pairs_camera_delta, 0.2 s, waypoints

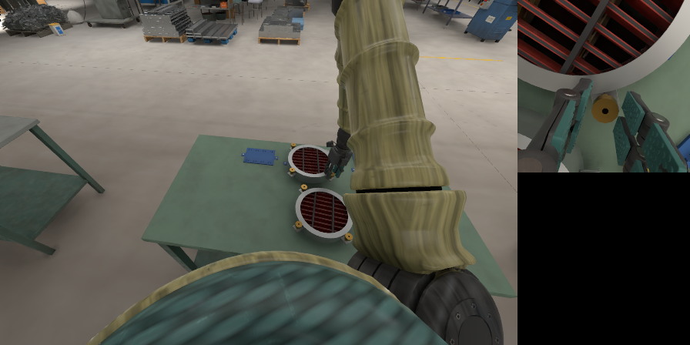R 357 0 929, 0 66 75, 99 -12 10, 35. Base. Camera 778, 0 -65 -76

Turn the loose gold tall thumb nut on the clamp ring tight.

position x=-1 y=-1 z=+0 rotation rx=+0.0 ry=-16.7 rz=-19.3 | base forward=+0 left=+0 turn_left=+0.0
